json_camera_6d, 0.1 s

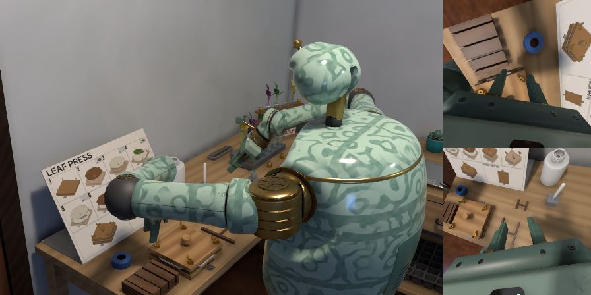R 34 58 1626, -64 66 39, 12 -42 90, 42. L -204 244 1418, -18 88 45, -43 -48 77, 42. Base. Camera 1759, 4 -91 -42
{"right": {"position": [0.034, 0.058, 1.626], "rotation": [-0.755, -0.627, -0.190, 0.121, -0.419, 0.900], "gripper": 0.042}, "left": {"position": [-0.204, 0.244, 1.418], "rotation": [-0.887, 0.054, -0.458, -0.426, -0.479, 0.768], "gripper": 0.042}, "base": [0.000, 0.000, 0.000]}

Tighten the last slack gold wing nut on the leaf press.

{"right": {"position": [0.034, 0.058, 1.626], "rotation": [-0.756, -0.627, -0.190, 0.121, -0.419, 0.900], "gripper": 0.042}, "left": {"position": [-0.209, 0.243, 1.400], "rotation": [-0.934, -0.059, -0.353, -0.272, -0.524, 0.807], "gripper": 0.042}, "base": [0.000, 0.000, 0.000]}
